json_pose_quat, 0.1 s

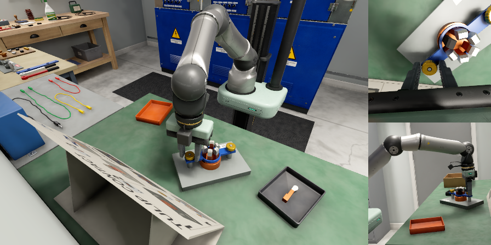R 685 113 75, 0 0 -100, -24 97 0, 34. Camera 993 332 486, -63 -48 -62, -59 80 -2
{"arm": {"position": [0.685, 0.113, 0.075], "rotation": [0.000, 0.123, -0.992, 0.000], "gripper": 0.034}}

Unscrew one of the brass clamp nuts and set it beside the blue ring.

{"arm": {"position": [0.685, 0.113, 0.076], "rotation": [0.000, -0.129, -0.992, 0.000]}}
